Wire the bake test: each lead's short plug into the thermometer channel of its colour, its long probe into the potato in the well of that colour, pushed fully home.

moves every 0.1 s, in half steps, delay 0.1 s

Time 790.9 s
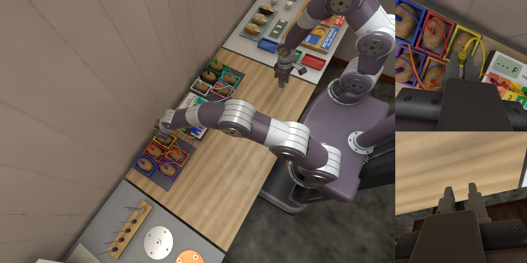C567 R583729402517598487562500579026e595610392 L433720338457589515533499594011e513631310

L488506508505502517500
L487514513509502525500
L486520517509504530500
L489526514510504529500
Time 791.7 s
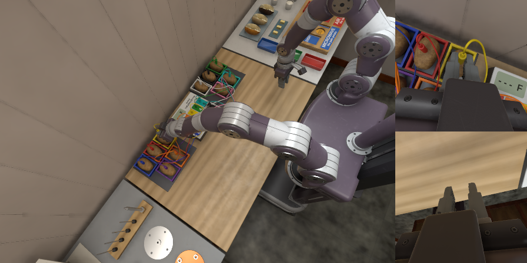C567 R583729402517598487562500579026e596610391 L428727342435572524536501593011e513637311

L503518500505502517500
L506514499503500510500
L504514498
L503518500
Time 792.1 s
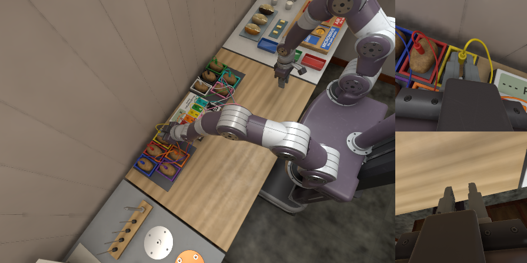C567 R583729402517598487562500579026e596610391 L428731343428563527537502593011e512641311

L503524500
L503534500
L501544498
L497534500
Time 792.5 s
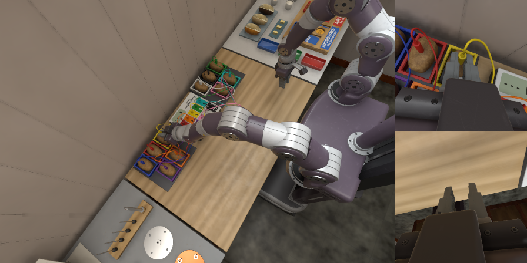C567 R583729402516598487562500579026e596610392 L429735342427563527537502593011e511644312

L503528500
L506536499
L504536498
L504528498
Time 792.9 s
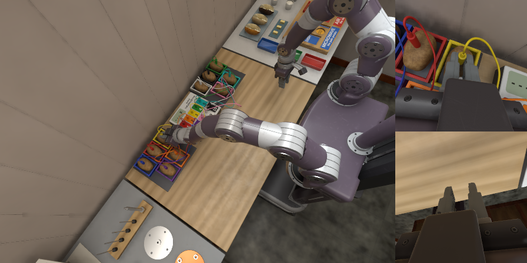C567 R583729402517598487562500579026e596610392 L428740342426562527536502593011e510648312

hold
L503514500
L502502501
L502500501
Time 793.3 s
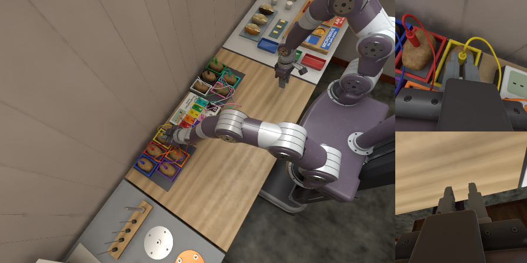C567 R583729402517598487562500579026e596610392 L428740342426561528536502593011e510649312

L503500500e597604464
Re500500500 Le625654451
Le609624459
Le572580473
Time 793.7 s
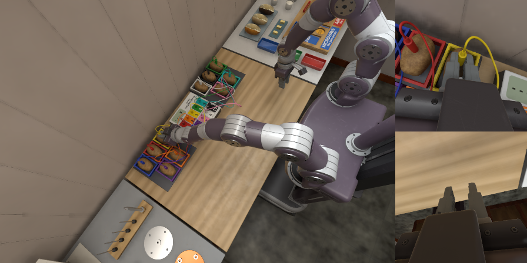C567 R583729402516598487562500579026e596611391 L427740343427562528537502593011e517657310

Le538554484
Le529548490
hold
hold
L502502497498500499514
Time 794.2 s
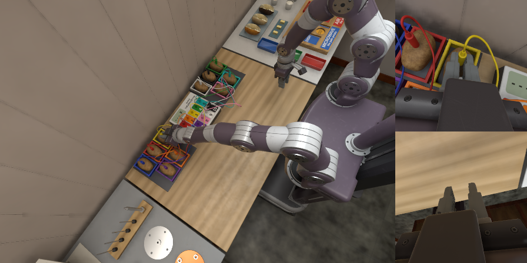C567 R583729402517598487562500579026e596610391 L428740343427563527537502593011e522661308

hold
hold
hold
hold
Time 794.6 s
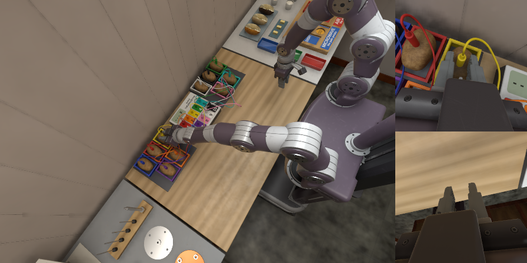C567 R583729402517598487562500579026e596610391 L428740343427563527537502593025e522661308

hold
hold
Re500502500 Le486486504
Re501502498 Le475472509
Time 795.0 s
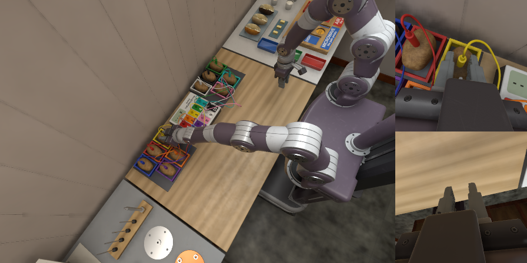C567 R583729402517598487562500579026e596610391 L428740342427563527537502593025e522661308

Re501502498 Le473470509
Re501502498 Le473472509
Re501502498 Le474474510
hold
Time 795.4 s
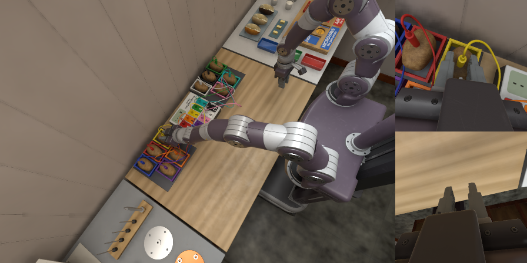C567 R583729402517598487562500579026e597611391 L428740342428563527537502593025e517654310

hold
hold
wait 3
L500498500
hold
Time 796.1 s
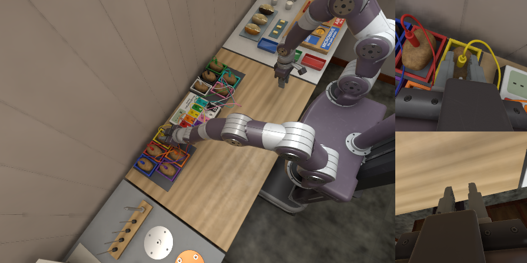C567 R583729402517598487562500579026e597611391 L428740343428563527537502593025e515653310

hold
hold
L510486497499500494500
L521470493497500488500
L536456487493500479500
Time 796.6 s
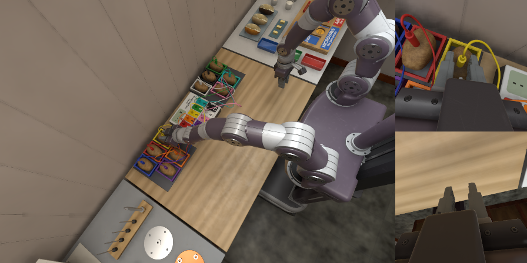C567 R583729402517598487562500579026e597611391 L429739342429565527537502593025e516651310

L551450481490500471500
L551458481490500474500
L536474487494500482500
L526488493496500486500
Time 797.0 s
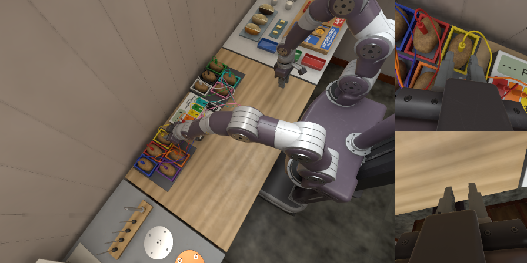C567 R583729402517598487562500579026e597611391 L438730339440577522536502593025e520638309

L525492491496500489500
L523488487495500491500
L523486490497500490500
L525488494499500489500
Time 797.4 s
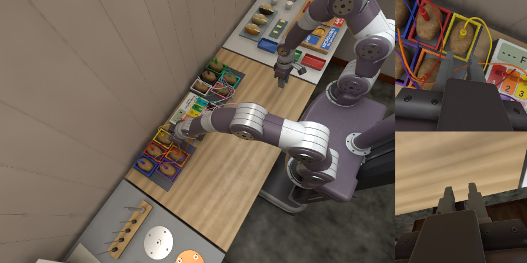C567 R583729402517598487562499579026e597611391 L443728337447583519537502593025e522633308

L533488490497500488500
L560486479492500478500
L588482470489500469500
L601484465487500464500
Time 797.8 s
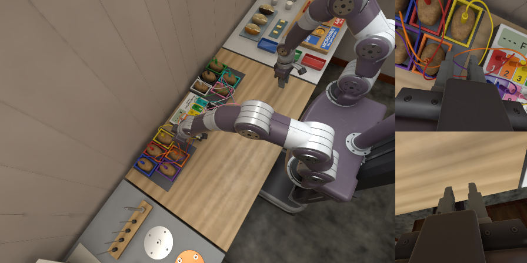C567 R583729402517598487562499579026e597611391 L451725334457589516537500593025e525628307

L607490462487502464500
L609496462486502466500
L609500462488500467500
L609504462486500469500
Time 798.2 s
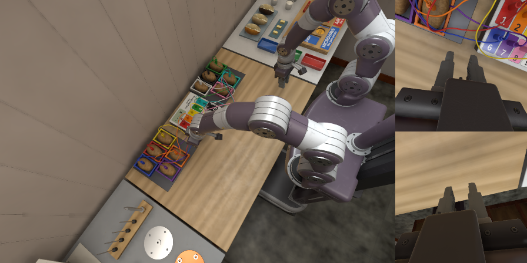C567 R583729402517598487562500579026e597611391 L474723327481598508537500593025e533619304

L609508462488500470500
L609512462490500471500
L608514463490502474500
L608516463490502477500
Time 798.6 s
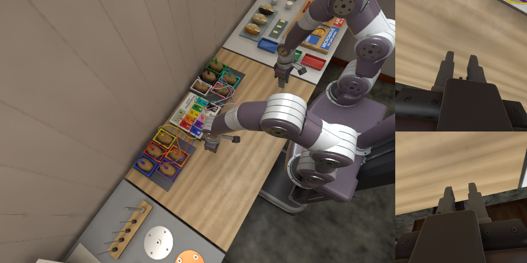C567 R583729402517598487562500579026e597611391 L497724319502600500537499593025e539615302

L604516465491502480500
L592516468492502484500
L574514474496502486500
L540508485
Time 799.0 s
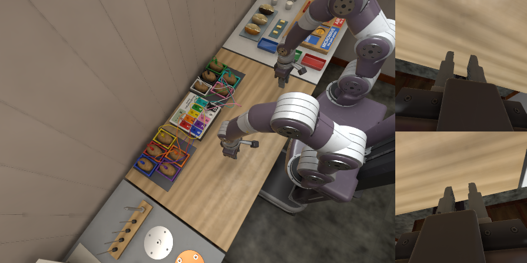C567 R583729402517598487562500579026e597611391 L519728312516599494539500592025e545613301

hold
L501498498498500499500
hold
hold
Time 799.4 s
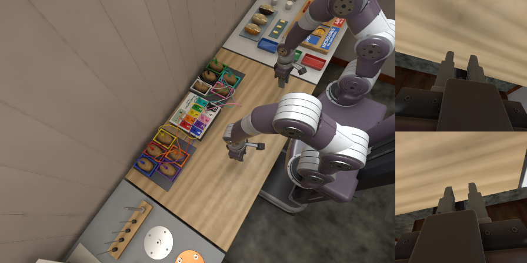C567 R583729402517598487562500579026e597611391 L524729310519598492539499592025e545613301

hold
hold
L504500498
hold
hold
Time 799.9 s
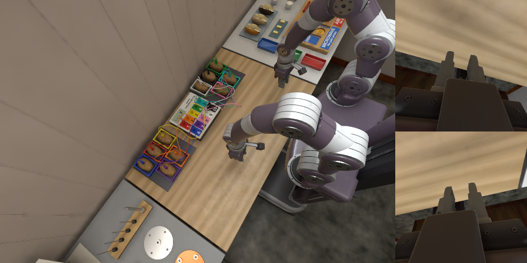C567 R583729402517598487562500579026e597611391 L524729310520598492539500592025e545613301

hold
hold
hold
hold
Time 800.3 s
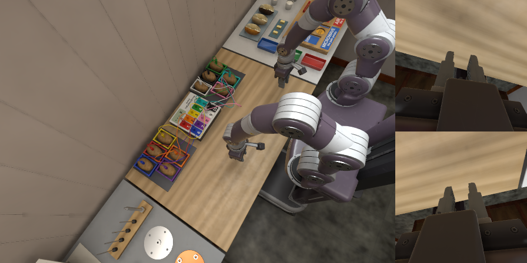C567 R583729402517598487562500579026e597611391 L524729310519598492539500592025e545613301

hold
hold
hold
hold
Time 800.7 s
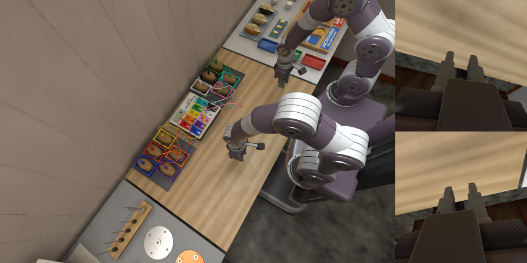C567 R583729402517598487562500579026e597611391 L524729310519598492539500592025e545613301

done
